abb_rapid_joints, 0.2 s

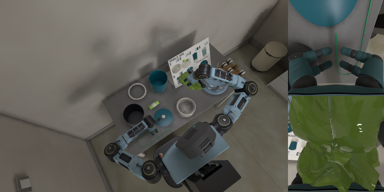R joints 80 78 -53 126 92 -98 -52, 422 -289 337, 33 6 -94, -17 98 0, 0, tips 19 -3 132, 19 7 133, -19 3 133, -19 -7 132. L joints 67 39 -94 121 64 -83 84, 338 86 55, 0 -1 -100, -100 0 0, 16, tips 19 16 109, 19 -16 109, -19 -16 109, -19 16 109. Torso joints 668. Base. Camera 91 176 1313, 38 -14 -91, -52 -85 -9
T_ROB_R: MoveAbsJ [80.1,77.7,-52.9,126.3,92.5,-98.0,-52.4], vmax, fine, tool0;
T_ROB_R: g_MoveTo 0.0;
T_ROB_R: Set_thumb [18.5,-2.9,132.1];
T_ROB_R: Set_index [18.6,7.0,133.4];
T_ROB_R: Set_middle [-18.6,3.0,132.5];
T_ROB_R: Set_ring [-18.6,-7.3,132.4];
T_ROB_L: MoveAbsJ [66.7,38.7,-94.4,121.0,64.4,-83.0,84.4], vmax, fine, tool0;
T_ROB_L: g_MoveTo 15.7;
T_ROB_L: Set_thumb [18.6,16.2,108.7];
T_ROB_L: Set_index [18.6,-15.8,109.0];
T_ROB_L: Set_middle [-18.6,-15.9,109.0];
T_ROB_L: Set_ring [-18.6,15.9,109.0];
Set_torso [668.1];
Set_base [0.0,0.0,0.0];

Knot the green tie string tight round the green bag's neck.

T_ROB_R: MoveAbsJ [80.2,77.6,-52.9,126.3,92.5,-98.1,-52.3], vmax, fine, tool0;
T_ROB_R: g_MoveTo 0.6;
T_ROB_R: Set_thumb [18.5,13.3,123.5];
T_ROB_R: Set_index [18.6,-18.4,118.6];
T_ROB_R: Set_middle [-18.6,-20.1,119.0];
T_ROB_R: Set_ring [-18.6,15.2,119.9];
T_ROB_L: MoveAbsJ [63.9,37.0,-96.4,117.2,61.2,-80.6,83.7], vmax, fine, tool0;
T_ROB_L: g_MoveTo 15.6;
T_ROB_L: Set_thumb [18.7,16.0,108.5];
T_ROB_L: Set_index [18.6,-15.7,109.1];
T_ROB_L: Set_middle [-18.6,-16.5,108.8];
T_ROB_L: Set_ring [-18.6,16.6,108.8];
Set_base [0.0,0.1,0.0];
